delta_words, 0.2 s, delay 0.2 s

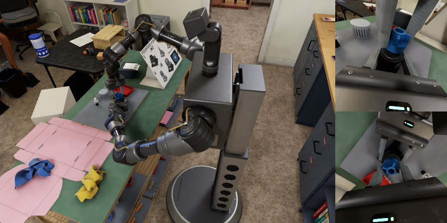R -348 873 1079, 0 100 -1, -78 -1 -63, 45. L -348 929 1077, -12 33 94, 99 0 13, 58. Base. Camera 968, -3 69 72, 100 4 0

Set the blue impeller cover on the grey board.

R up 23 tipaway 0 close 11 L left 1 down 4 near 1 tipnear 1 close 12
